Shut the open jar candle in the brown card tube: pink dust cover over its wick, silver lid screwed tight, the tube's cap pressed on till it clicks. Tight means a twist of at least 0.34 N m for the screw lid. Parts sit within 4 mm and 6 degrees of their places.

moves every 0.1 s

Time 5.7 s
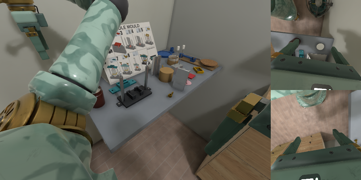C539 R538540255500600500446500584110e589501207 L419536352500600500447500585110e486500340 E557539

hold
R499498499 L499498499
R499493499e496488495 L499493499e498493498
R498486499e492479491 L498487499e497487496
R497480498501500499500e490474489 L497481498501500499500e497482494
R498476498e490473489 L499477499e496479493
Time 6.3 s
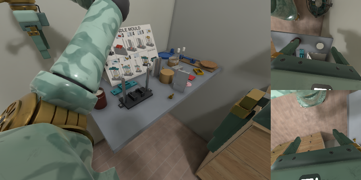C539 R539539256501600501446500584110e589498205 L420536353501600501446500584110e487500339 E557539

R500475499e490473490 L500476500e497478493
R500477499e491474491 L499477499e498479493
R500479500e492476492 L499479499e498480494
R500477500e491475493 L500477499e498479494
R499477499e491475493 L500477500e498479494
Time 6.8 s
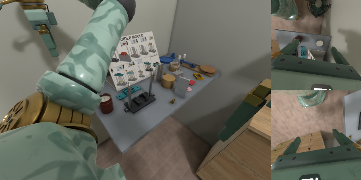C539 R545538260501600501446500584110e589496204 L425535356501600501446500584110e492500339 E557539

R499478499e491475493 L499478500e498479494
R500479500e492476493 L499479500e498479494
R501478500e492476494 L500477500e498479494
R500476500e491475494 L501476500e498478493
R500478500e492476494 L500478499e498480494
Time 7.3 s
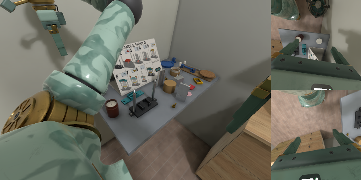C539 R550539263501600501446500584110e590494204 L430536360501600501446500584110e495500339 E557539

R500480500e493478495 L500479499e498481495
R501480500e493478495 L500479500e498481495
R501480500e493478495 L501480501e499481495
R500481500e494479496 L501481500e499483496
R500485500e496481497 L501484500500500500500e500485497
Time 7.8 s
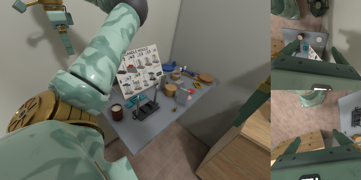C539 R555540267501600501446500584110e591495204 L436537363501600501446500584110e500503340 E557539

R501491500500500501500e497487498 L501490501e501490498
hold
R501500500
hold
L499498499500500500500
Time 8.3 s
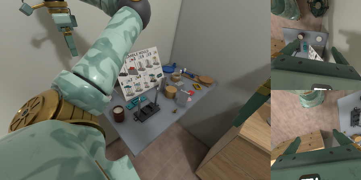C539 R557542268500600501446499584110e592496204 L438538365500600501446500584110e501505340 E557539

hold
E498500
E485500
E462501
E431501
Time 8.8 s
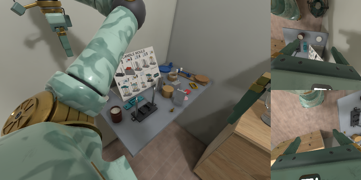C539 R555541271500600501441499581110e593495209 L430538361500600500442500581110e495504340 E554539

E401502
E374502
E354502
E340502
E333503
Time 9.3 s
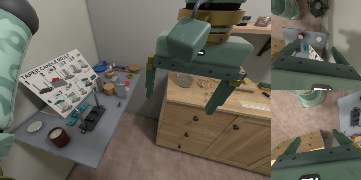C540 R519541293499600501404499528110e587495268 L366538289500600501404500529110e430504312 E517539

E335503
E345503
E363502
E387501
E417501
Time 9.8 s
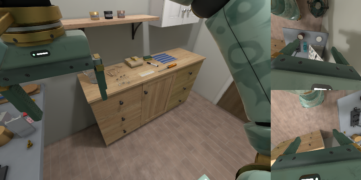C541 R468541286499600500413499451110e534495317 L365537173500600500412500452110e393504235 E471540

E450501
hold
hold
hold
hold
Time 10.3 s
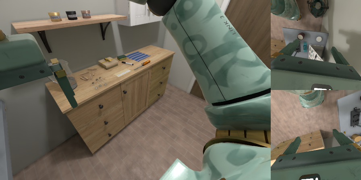C541 R459541279499600500423499437110e518495321 L377537150500600500422500437110e394504216 E461540

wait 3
B501499503
B502498508
B503497514
B505496521
B506495527
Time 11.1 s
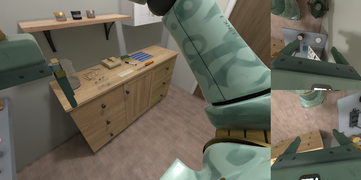C541 R459541279499600500423499437110e518495321 L377537150499600500422500437110e393504216 E461540

L500500500 B508493533
B509492539
B511491545
B512490550
B513489555
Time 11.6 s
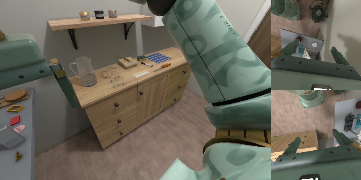C541 R459541279499600500423499437110e516495322 L376537150499600500422500437110e393504214 E461540

B514489560
B515488564
B517487568
B518486572
B518485576
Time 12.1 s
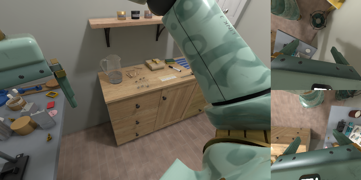C541 R459541279499600500423499437110e518495321 L376537150499600500422500437110e393504215 E461540

B519485579
B520485581
B520484583
B520484585
B521484586
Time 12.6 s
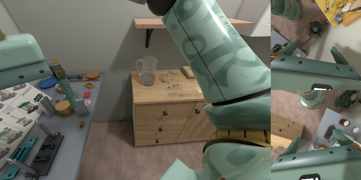C541 R459541279499600500423499437110e515495322 L377538150500600500422500437110e394504213 E461540

B522484587
B521483587
B521483586
B521484586
B521484585
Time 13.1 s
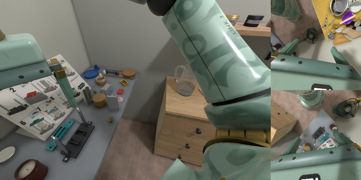C541 R459541279499600500423499437110e515495322 L376537150499600500422500437110e393504213 E461540

B520484583
B519485581
B519485578
B518485575
B517486572
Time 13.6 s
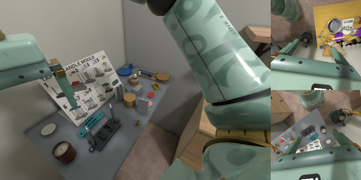C541 R459541279499600500423499437110e518495321 L377538150499600500422500437110e394504216 E461540

B517487568
B516488564
B514489559
B513489554
B512490549
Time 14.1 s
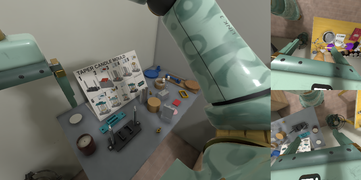C541 R459541279499600500423499437110e516495322 L377537150499600500422500437110e394504214 E461540

B510491544
B509493538
B508494532
B506495526
B504496520
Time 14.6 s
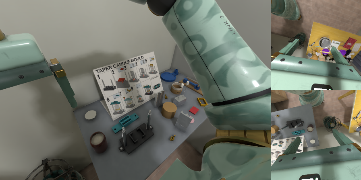C541 R459541279499600500423499437110e518495321 L377538150500600500422500437110e394504215 E461540

B503497514
B502498508
hold
hold
hold
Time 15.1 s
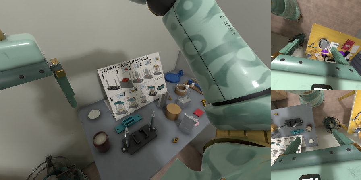C541 R459541279499600500423499437110e518495321 L376537150499600500422500437110e394504215 E461540

hold
R507503504500506500497 L505498504494499497500
R515508510500514500489 L510495510487497494500
R527516520500525500500 L517491520477495490500
R537521527500535500492 L524488526469494486500
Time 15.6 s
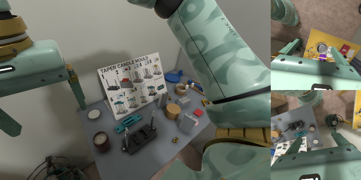C541 R465544283499600500411499454099e524497326 L380536154508598482424494435110e394513226 E461540

R542523529500539500500 L527485530465493485500
R542523528500539499492 L527484531464492485500
R542523528500540499500 L527484531463491486500
R542523528500540499492 L526484532463490487500
R542523528500540499500 L526483535463489488500
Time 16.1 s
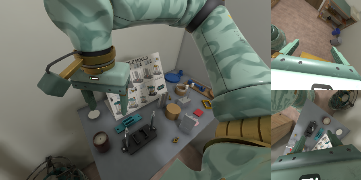C541 R485556297499600500402499517075e549508338 L393529168534567434429472435110e403548246 E461540

R541523528500539499493 L527483538463488489500
R541523528501539499500 L527484540463487490500
R541523528501540499492 L527485542463486491500
R541523528500540499500 L528488545464484493500
R542523529500539499492 L528491549464482495500
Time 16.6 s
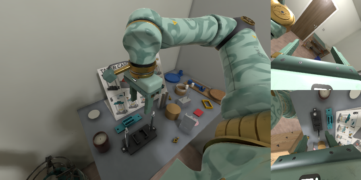C541 R506569313500600500439500579060e577522338 L407521189558506419435444449110e416579244 E461540

R542523529501539499500 L528495552466479497500
R541523529501540499492 L527501554468475500500
R541522529501540499500 L526509556472471504500
R541523529501540499492 L525518557476468508500
R541523529501540499500 L523527555483466513500
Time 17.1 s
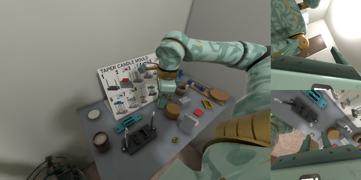C541 R530583330500600500515500599036e602537326 L422523221588469465457417465110e420595232 E461540

R541523529500540499494 L519535552489465517500
R542524527500539499500 L515542548496465519500
R543526524501539499500e523519469 L512547544501466522500
R544528517501540499500e522520467 L511550541506469524500e490511448
R545530509501540499500e521519464 L509551539510472525500e500510453
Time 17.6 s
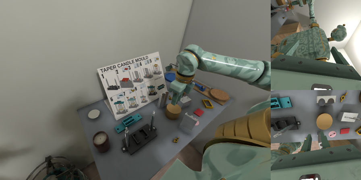C541 R553596343500600499577501563030e617547309 L431545246597499525510410458110e413603207 E461540

R545531501501540499500e519517460 L508552535514476526500e510511459
R545532495501539499500e517519458 L508553533517479526500e517515466
R544532494501539499500e513520457 L507552532519482526500e523517470
R543533493500539499500e509520459 L507551531521486526500e529517473
R538533493500537500500e506514466 L509550530523489526500e534516476
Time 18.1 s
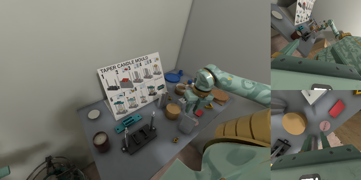C541 R574612342500600500600500503030e625558287 L435570262577523559558437448110e423611189 E461540

R532532494501533500500e504508474 L510549530524492526500e539515478
R520525496500524499500e502503486 L509545527524494524500e540513482
R508517498500515499500e501499497 L508540524523496522500e537509486
R501508500500507499500e501497501 L506529517517498516500
R500502500 L504518511511499510500
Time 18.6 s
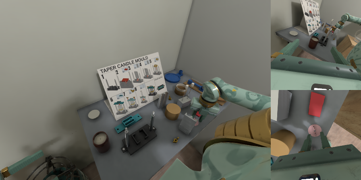C541 R585626339500600499591500458030e626559280 L440593277559523577580491441110e441617181 E461540

L501509505
L500503501502500502500
hold
hold
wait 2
R500502501500500500497
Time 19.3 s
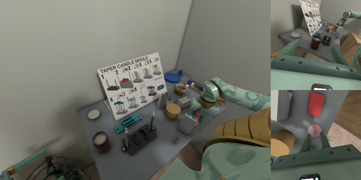C541 R585626340500600500591500458030e626559281 L440596279557521579581500441110e443617180 E461540

R500505502500500500496e500497504
R500509503501500500497e500496505
R501511503e500496505
R501509502500500501497e500498503
R500506501e500496504
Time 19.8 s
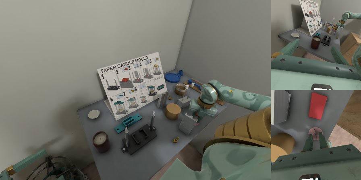C541 R586630341500600500591500458021e626558283 L440596279557521579581500441110e443617180 E461540

R500503499500500500497
R500500499
R500499500500500500497
hold
R500500500500500500497
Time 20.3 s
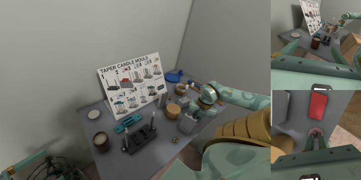C541 R585631341500600500591500458015e626557284 L440596279557521579581500441110e443617180 E461540

hold
R500499499500500500497
hold
R500500500500500500497
R500500500
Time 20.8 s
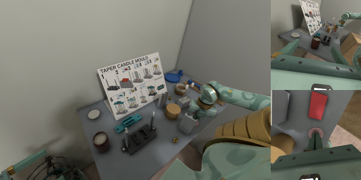C541 R585631341500600500591500458002e626557284 L440596279557521579581500441110e443617181 E461540

hold
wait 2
R500491500500497500500
R500480500500493500500
R500465500500488500500e504487497
R500453500500483500500e503484495 Le500500499
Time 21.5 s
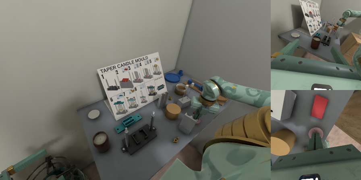C541 R585623341500600500594500467002e627553283 L440596279557521579581500441110e443617180 E461540

R500447500500481500500e503480497
R499446500500480500500e501480501
R492448500499480500500e501482505
R481453501499480500500e498485515
R466467501500481500500e494489526
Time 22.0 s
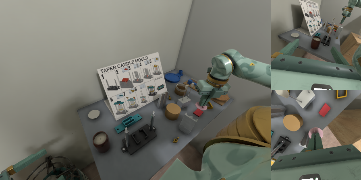C541 R582595341500600500600500502002e627544284 L440596279557521579581500441110e443617180 E461540

R453483502500481500500e489495538 L500500500
R447494502499480500500
R446498502499480500500
R446500501500481500500
R445500502500481501500
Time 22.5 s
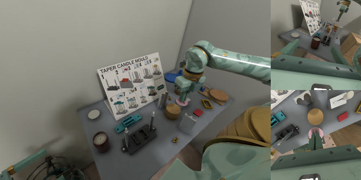C541 R555591342501600500593499537002e618541307 L440596279557521579581500442110e443617180 E461540

R445500502500480501500
R445500502500480501500
R446500500500481501500
R446501497500481501500
R447504491500481501500
